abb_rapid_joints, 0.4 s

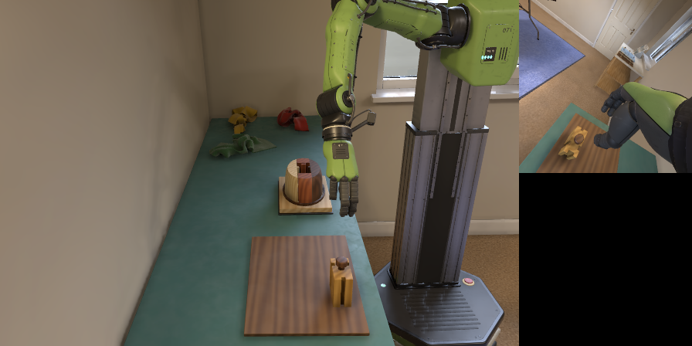R joints -55 128 77 11 130, 562 -504 1051, 0 0 -100, 100 -5 0, 46, tips 15 16 125, 24 77 125, 6 78 125, -10 40 66. Torso joints 795. Base. Camera 1395 -683 1547, -90 -1 -44, 1 100 -4
MoveAbsJ [-54.6,127.5,77.0,10.6,129.7], vmax, fine, tool0;
g_MoveTo 45.8;
Set_thumb [14.8,16.5,124.5];
Set_index [23.7,77.0,125.3];
Set_middle [6.1,77.5,125.4];
Set_ring [-10.0,40.2,66.1];
Set_torso [794.6];
Set_base [0.0,0.0,0.0];

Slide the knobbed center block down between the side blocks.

MoveAbsJ [-54.5,127.5,76.8,10.9,129.6], vmax, fine, tool0;
g_MoveTo 46.2;
Set_thumb [14.5,16.1,124.3];
Set_index [23.8,77.2,125.3];
Set_middle [6.6,78.1,125.0];
Set_ring [-10.0,40.4,66.6];
Set_torso [746.8];
